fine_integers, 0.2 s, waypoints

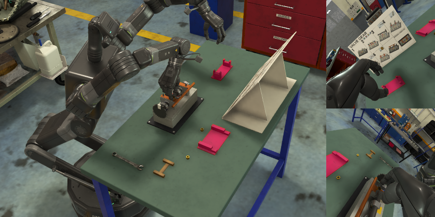R 447 -82 991, 1 0 -100, -30 -95 0, 1, tips 14 36 124, 16 58 125, 6 45 63, -10 42 56, -22 42 51. L 568 284 1062, 0 0 -100, -93 37 0, 46, tips 14 -16 125, 24 -76 125, 6 -77 125, -10 -40 66, -21 -39 59. Camera 797 -1372 2119, -22 71 -67, 97 23 -7
44698,-8231,99088,31020,-4788,122,75,1435,3591,12377,1587,5800,12485,642,4532,6291,-994,4214,5620,-2181,4160,5074,56815,28426,106158,17612,-26007,-5,4563,1449,-1612,12476,2394,-7642,12515,597,-7709,12492,-1006,-3994,6634,-2103,-3910,5928

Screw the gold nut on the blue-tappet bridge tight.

44734,-8163,99146,29893,-9422,35,0,1711,4822,11975,1791,4681,12077,636,4492,6322,-1005,4232,5610,-2129,4113,5099,56822,28396,106190,17612,-26020,-15,4614,1458,-1583,12400,2398,-7647,12513,594,-7715,12488,-1023,-4011,6564,-2065,-3913,5945
